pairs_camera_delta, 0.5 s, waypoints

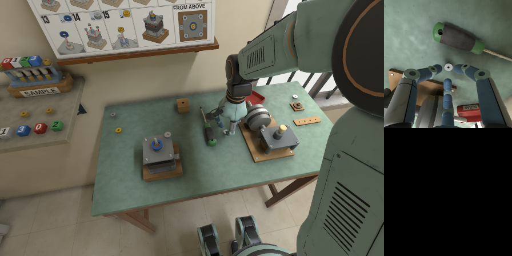R 132 -3 654, 0 59 81, -1 -81 59, 28, tips 0 -22 147, 19 11 147, -20 11 146. Base. Camera 571, 0 -59 -81

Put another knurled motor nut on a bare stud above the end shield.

position x=+0 y=+17 z=+23 rotation rx=+0.1 ry=+0.1 rz=+0.1 grip=+1 thumb thumb_x=+0 thumb_y=+1 thumb_z=+0 index index_x=+0 index_y=+0 index_z=+0 middle middle_x=+0 middle_y=+1 middle_z=+0
